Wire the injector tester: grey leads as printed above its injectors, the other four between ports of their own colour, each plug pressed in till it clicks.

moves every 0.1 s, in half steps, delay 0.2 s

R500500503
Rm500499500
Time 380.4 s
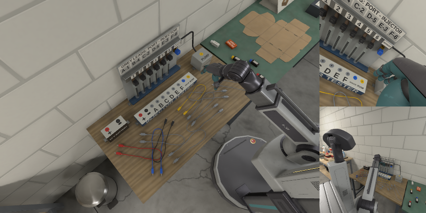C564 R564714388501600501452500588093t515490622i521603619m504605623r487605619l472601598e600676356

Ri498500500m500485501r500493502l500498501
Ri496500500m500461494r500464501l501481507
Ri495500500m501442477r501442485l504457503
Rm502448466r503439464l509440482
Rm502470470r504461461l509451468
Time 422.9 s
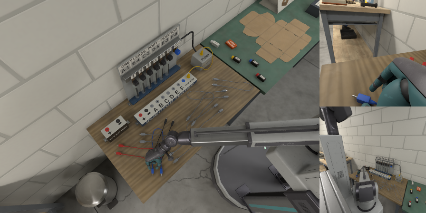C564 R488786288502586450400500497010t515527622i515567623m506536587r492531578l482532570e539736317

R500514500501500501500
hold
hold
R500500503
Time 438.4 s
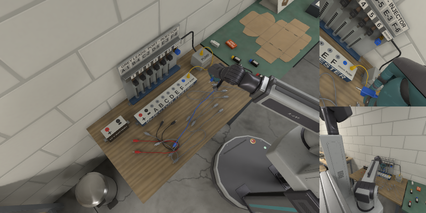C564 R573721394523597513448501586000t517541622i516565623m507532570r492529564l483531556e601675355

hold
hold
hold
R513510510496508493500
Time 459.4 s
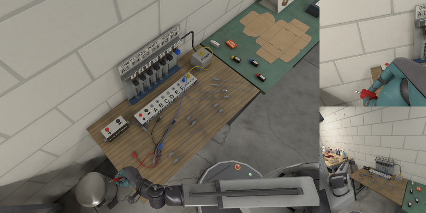C564 R448738268428567484473494596000t516538622i516561622m507533570r492529564l483531557e520703253

R463532466500494497500
R473524473500496497500t503516493i502484495
R486512486t502510496i501491498r500500498
Rt502508497i501493498
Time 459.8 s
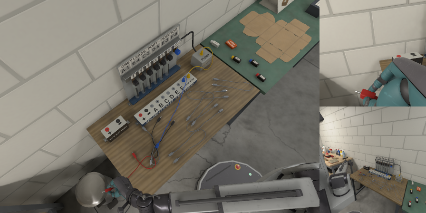C564 R438747258431570480468495595000t516538622i516561622m507533570r492529564l483531557e509710246

hold
hold
hold
hold
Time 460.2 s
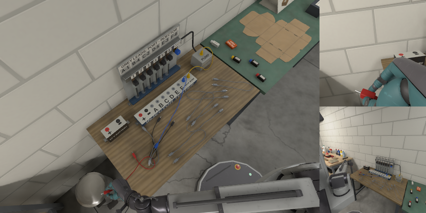C564 R437748256432570480467495594000t517538622i516562622m507533570r492529564l483531556e507711244

hold
R500498503
hold
hold
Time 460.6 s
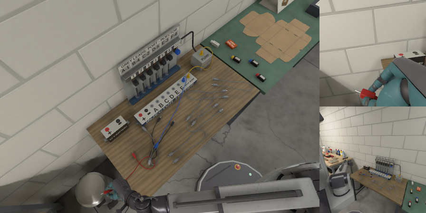C564 R437748256432570480467495594000t517538622i516562622m507533570r492529564l483531556e507711244

hold
hold
R499500501
R484504487500498500500
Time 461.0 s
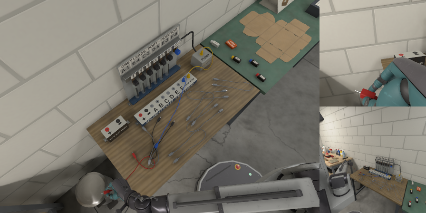C564 R437748256432570480467495594000t517538622i516562622m507533570r492529564l483531556e507711244

R469508472499496499500
R456510456499494499500
R451512450500492500500
R458510458500494500500
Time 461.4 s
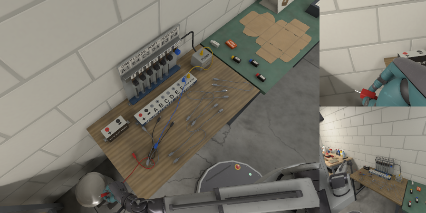C564 R432749252433571479466496594000t517538622i516562622m507533570r492529564l483531556e504712242

R467506467500496500500
R483502483
hold
hold
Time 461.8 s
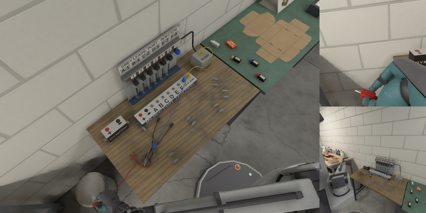C564 R424751243434571476462495592000t517538622i516562622m507533570r492529564l483531556e495714236

hold
hold
hold
hold
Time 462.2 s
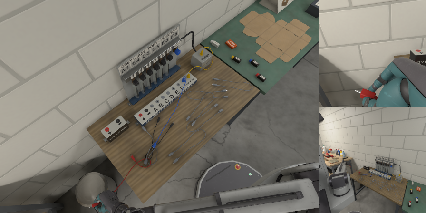C564 R424751243434571476462495592000t517538622i516562622m507533570r492529564l483531556e495714235

hold
hold
hold
hold
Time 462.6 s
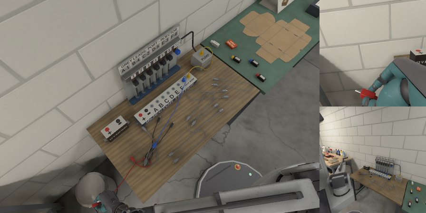C564 R424751243434571476462495592000t517538622i516562622m507533570r492529564l483531556e495714235

hold
hold
hold
hold
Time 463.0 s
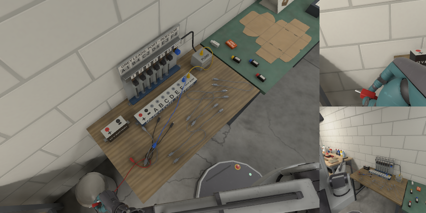C564 R424751243434571476462495592000t517538622i516562622m507533570r492529564l483531556e495714235

hold
hold
hold
hold
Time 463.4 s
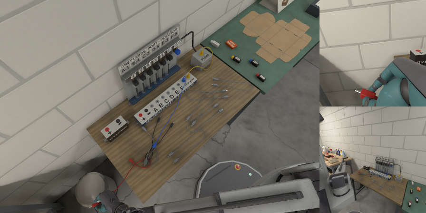C564 R424751243434571476462495592000t517538622i516562622m507533570r492529564l483531556e495714235

hold
hold
hold
hold
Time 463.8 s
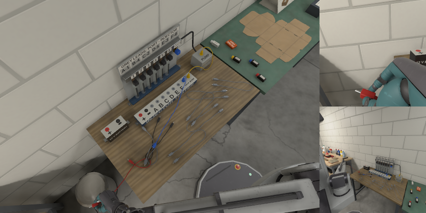C564 R424751243434571476462495592000t517538622i516562622m507533570r492529564l483531556e495714235

hold
hold
hold
hold
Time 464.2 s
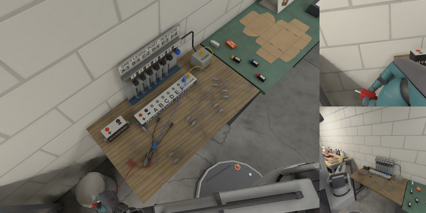C564 R424751243434571476462495592000t517538622i516562622m507533570r492529564l483531556e495714235

hold
Rt501507498i501491498
hold
hold
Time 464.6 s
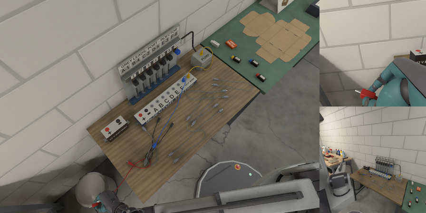C564 R424751243434571476462495592000t517538622i516562622m507533570r492529564l483531556e495714235

hold
hold
hold
hold
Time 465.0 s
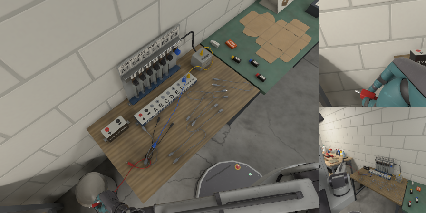C564 R424751243434571476462495592000t517537622i516561622m507533570r492529564l483531556e495714235

hold
hold
hold
Rt502509497i501493498
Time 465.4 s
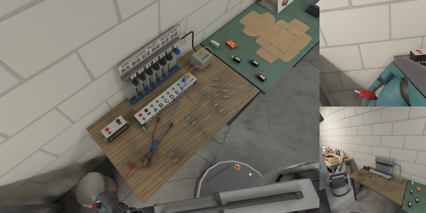C564 R424751243434571476462495592000t517537622i516561622m507533570r492529564l483531556e495714235

hold
hold
hold
hold
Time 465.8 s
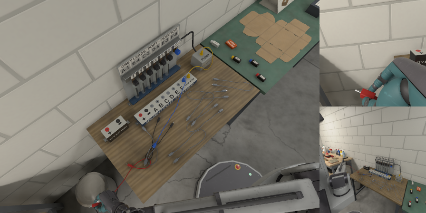C564 R424751243434571476462495592000t517537622i516562622m507533570r492529564l483531556e495714235

hold
hold
hold
R500496503
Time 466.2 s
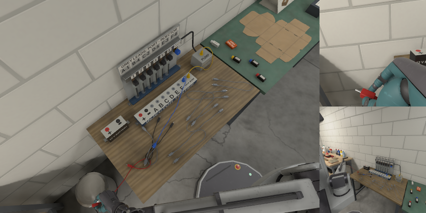C564 R424751243434571476462495592000t517537622i516562622m507533570r492529564l483531556e495714235

R501484507
R504472518499502499500
R508476545500510494500
R513492572500518492500
R516516592500522489500
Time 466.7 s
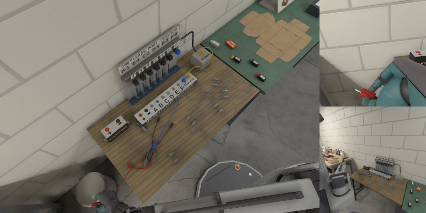C564 R424748245434571476462496593000t517537622i516562622m507533570r492529564l483531556e495711236

R518536606499524487500
R518548609499526487500t500509497i501491498
R518554606499526487500t500511496i501488498
R518560603500524486500t500513495i502486497
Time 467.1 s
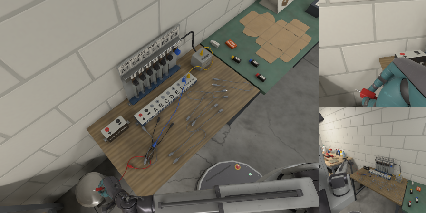C564 R427750260436575484474498596000t518537622i516562622m507533570r492529564l483531556e493711246

R517564602501524487500t501515494i502484496
R516568598500524489500t502518493i503483495
R516572595500522489500t502520491i503482494
R514572585500520489500
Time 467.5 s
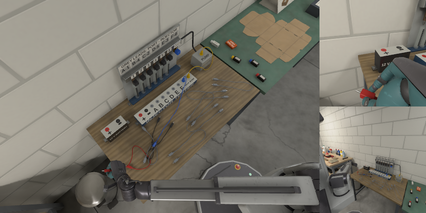C564 R431762282441581495491500600000t517537622i516561622m507533570r492529564l483531556e490719260

R513574572500518492500i503481494
R510568555500512494500
R507560541500508497500t501516493i503484495
R504544524t501517492i503481494
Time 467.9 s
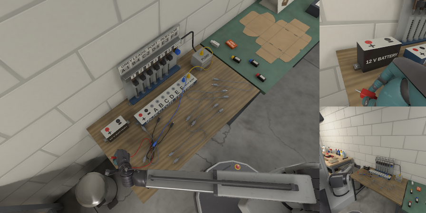C564 R434780303448585504508500600000t518538622i516561622m507533570r492529564l483531556e485731271

R503532511t500511496i502488497
R501516504t500507497i501492498
hold
hold
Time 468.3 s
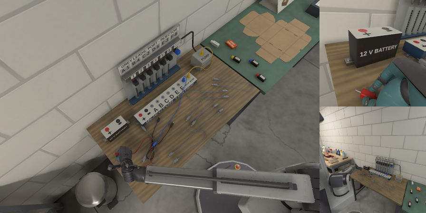C564 R435790308449586506512500599000t517538622i516561622m507533570r492529564l483531556e484740275

Ri501492498
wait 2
Rt500504499i500496499r500500499
Rt500499500i500499500r500500501l499500500
Ri500501500r499500500l500500499
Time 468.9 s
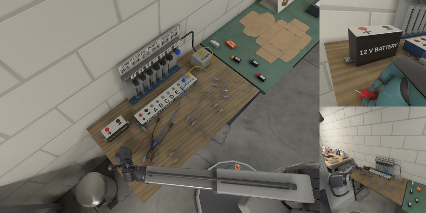C564 R435791308449586506512500599000t517537622i516561622m507533570r492529564l483531556e484740275

Rt500499500r500500499l501500500
Ri500501500r500500499l501500500
Rt500499500i500501500
Rt500495500i500505500m500500501r500500501l500500501
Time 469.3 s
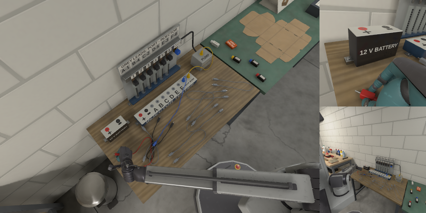C564 R435791308449586506512500599000t517535622i516563622m507533570r492529564l483531556e484740275

Rt499492500i500507501m500500503r499501505l500500506
Ri500507500m500502511r499501506l500500510
Ri499504500m500501507l500500506
Rt498497500m499503511r500500505l500501508
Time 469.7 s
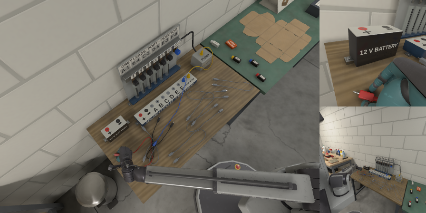C564 R435791308449586506512500599006t517530622i516568623m507533572r492529568l483531559e484740275

Ri499499500m499502507r500500505
R501496501t498498500m499502507r500501504l500501506
R501488501i500498500r500501502l500501502
R511472500m500501502r500501501l500501502
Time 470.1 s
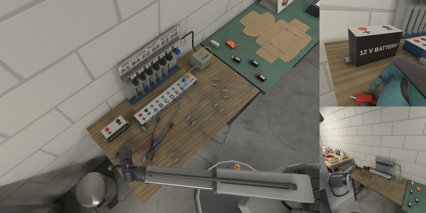C564 R435791308449586506512500599011t516527622i515571623m506535583r492530575l482531566e484740275

R528454497t501500500r500501501l500501502
R533454496
R520474500
Rl500500501
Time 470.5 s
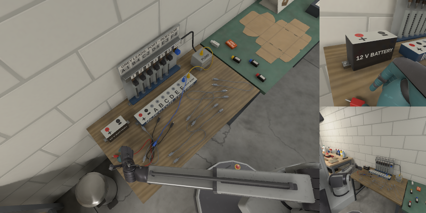C564 R439784308449586506512500599012t515525622i515569623m506536586r492531578l482532569e487736275

hold
hold
hold
R501496501
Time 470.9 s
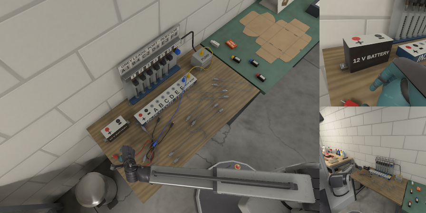C564 R440782308449586506512500599012t515525622i515569623m506536586r492532578l482532570e489733275

R507484504500498500500
R517472508500494500500
R538466518500480500500
R558466530499466501500
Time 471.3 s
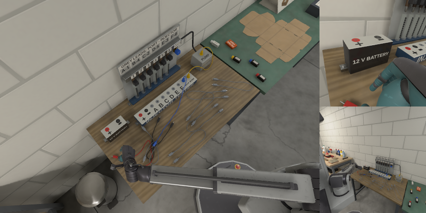C564 R441780308449586506511500599012t515525622i515569623m506536586r492532578l482532570e490732275

R579470540497454503500
R593476545497446503500
R598482547499444504500
R596488545499444504500
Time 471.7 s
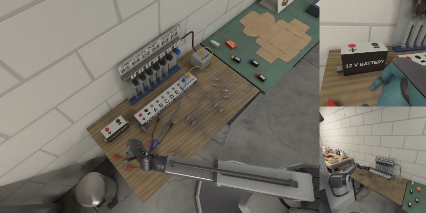C564 R454774313449586491484501599012t515525622i515569623m506536586r492532578l482532570e507725284

R592494544500446503500
R589498544500448503500
R588506542500448503500
R586512541499448504500
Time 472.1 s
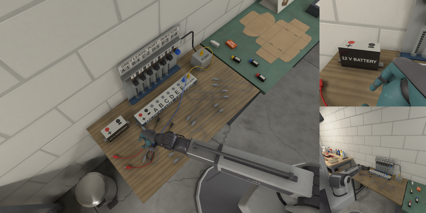C564 R474772322455584471447501585012t515525622i515569623m506536586r492532578l482532570e534723303

R575520535499454504500
R557528528499464504500
R538532518499478501500
R521530510500490500500
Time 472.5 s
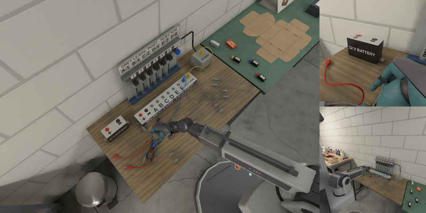C564 R492775329465583457422500563012t515525622i515569623m506536586r492532578l482532570e551726320

R510522504
R503512503
hold
hold
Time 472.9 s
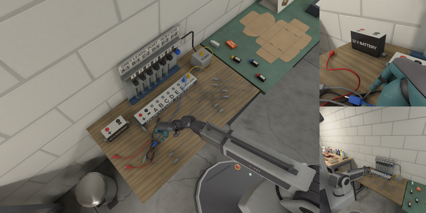C564 R496780331468583454418500557012t515525622i515569623m506536586r492532578l482532570e555731326

hold
R493504490501500499500t500502500i500499500
R484510479
R483520475501500499500
R486526477503500497500
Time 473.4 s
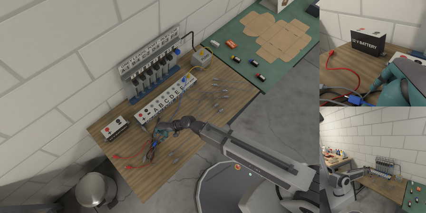C564 R495781330468583455418500557012t515526622i515569623m506536586r492532578l482532570e554732325

R490530484
R496528493
R499520499
R500514500
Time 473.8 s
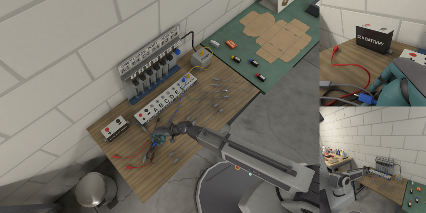C564 R492786325470585456418500557010t515527622i515568623m506536586r492532578l482532570e551735321

hold
hold
hold
Rt499502500i500497500
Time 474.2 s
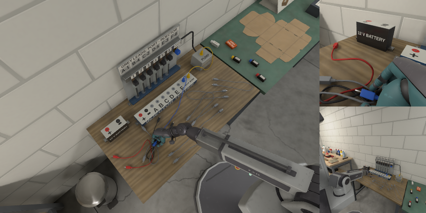C564 R492790324469585456418500557010t515527622i515568623m506536586r492532578l482532570e550738320

Rt500505500i501494499
Rt500505500
Rt500505500i500501500
Rt500506500i500505501
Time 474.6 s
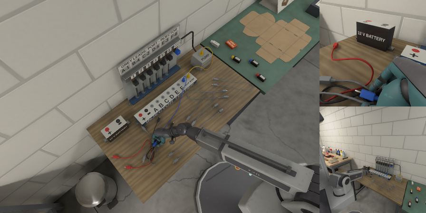C564 R492789324469585456418500557007t515529622i515566623m506536586r492532578l482532570e550738320

Rt500506499
Rt500506499
Rt500505499
Rt500504500
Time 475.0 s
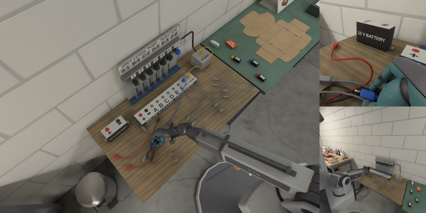C564 R492789324469585456418500557003t515534623i515569623m506536586r492532578l482532570e550738320

Rt500504500
Rt500504500
Rt500505500
Rt500506499
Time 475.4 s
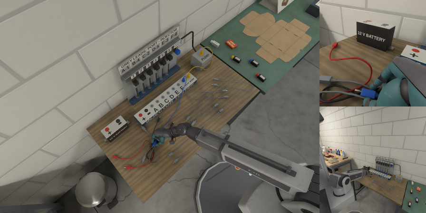C564 R492789324469585456418500557001t515537623i516570623m506536587r492532578l482532570e550738320

Rt500507499
Rt500507499
Rt500504498i500495499
Rt501512495i501487498m500498498r500499497l501500499
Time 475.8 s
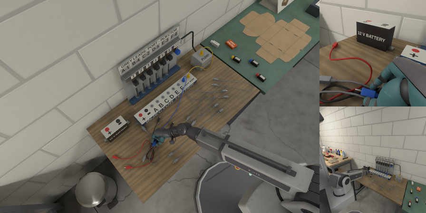C564 R492789324469585456418500557000t515539623i516570623m506537587r492532578l482532570e550738320

Rt502515493i502483497m500498496r500499496l502499496
Rm500498496r500499496
R500496503m500498496r500499496l502499496
R500490503m500498496r500499496l501499496
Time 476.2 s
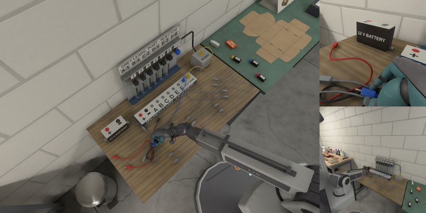C564 R492789324469585456418500557000t515540623i515568623m506537586r492531577l482532570e550738320

R503482503t501516493i501485497m501498496r500499496l501499496
R504474504i502485497m501498496r500499496l501499496
R506462508i502484497m500498496r500499496l501500496
R508454514t501517493m500499496r500499496
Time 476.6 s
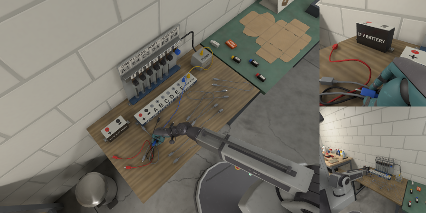C564 R492788325469585456418500557000t515540623i516567623m506536583r492530573l483531564e551736320

R513454518i502484497m500499496r500499496
R513458518t502518492i502484496m500499496r500499496l500501498
R508476511t502519492m500499496r500500496
Rm500499496
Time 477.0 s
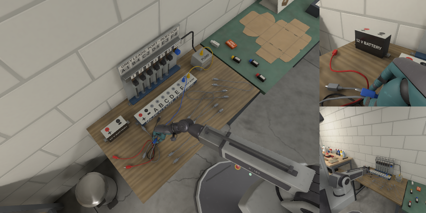C564 R493779327469585456418500557000t515539623i515565623m506535580r492529568l484530559e552729322

R500500503m501499496r500500497
Rm501499496r500500497
Rm500499496
Rm500499496
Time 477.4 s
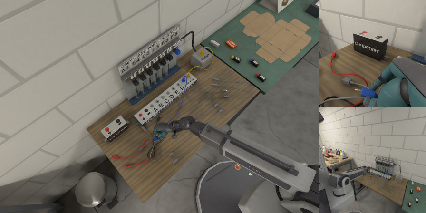C564 R494776328469585456418500557000t515540623i515566623m507534576r492528565l483531557e553727323

Rm500499496
R503500506
R507502516
R514504528
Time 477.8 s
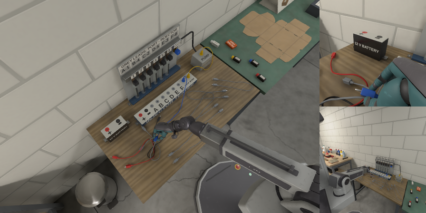C564 R494776328469585456418500557000t515540623i515566623m507533572r492528564l483531557e553727323

R521508538501500499500
R525512545
R527516550
R527522552
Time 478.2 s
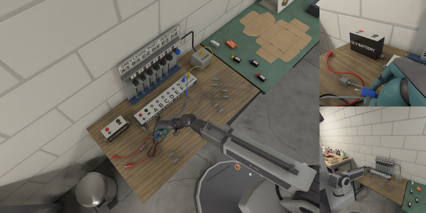C564 R497777333470585457418500557000t515540623i515566623m507533571r492528564l483531557e555727327

R525528548501500499500t502519492i502483496
R520534537t503521491i503481496
R511536523501500499500t503523489i504479494
R504534510t503523489i504477494
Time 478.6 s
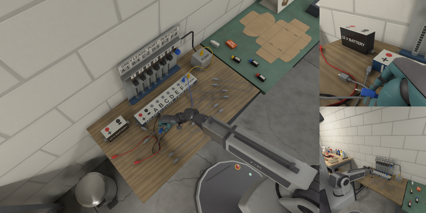C564 R502782343470585457418500557000t515540623i515566623m507533571r492528564l483531557e559731336

R503528503
R501520501
hold
hold
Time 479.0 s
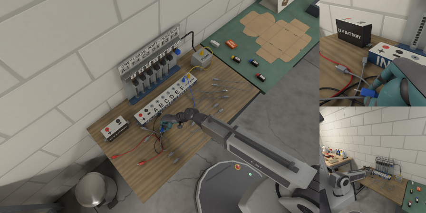C564 R504789346471586457418500557000t515540623i517565623m507533571r492528564l483531557e559737338

R501500501t503524489
hold
hold
hold
Rt503519491i502482495m500500502r499501500l500500502
